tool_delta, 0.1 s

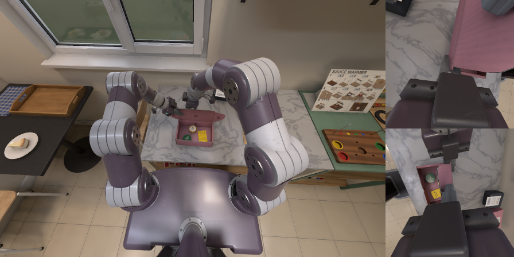R -24 576 474, -24 94 25, 4 -25 97, 0. L -74 685 509, 64 76 9, -3 15 -99, 7. Base. Camera 861, 0 86 50, 100 0 0

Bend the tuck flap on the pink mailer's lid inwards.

R503475520501500500500 L501498500500499499493 B500500500
